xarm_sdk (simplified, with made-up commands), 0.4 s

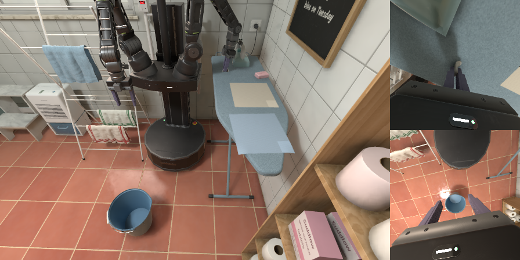R 425 -111 902, 0 0 -100, -14 99 0, 75. L -68 399 899, 5 -11 -99, 93 37 0, 8. Camera 1143 380 1467, -71 -11 -70, -16 99 -1
right.set_servo_cartesian([424.9, -110.6, 902.0, -179.9, -0.2, -172.1])
right.set_gripper_position(580)
left.set_servo_cartesian([-68.4, 399.3, 898.9, -180.0, 7.1, 112.0])
left.set_gripper_position(59)

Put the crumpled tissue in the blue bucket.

right.set_servo_cartesian([424.9, -110.3, 902.0, -179.9, -0.2, -172.1])
left.set_servo_cartesian([-66.4, 404.2, 921.7, -180.2, 5.7, 110.9])
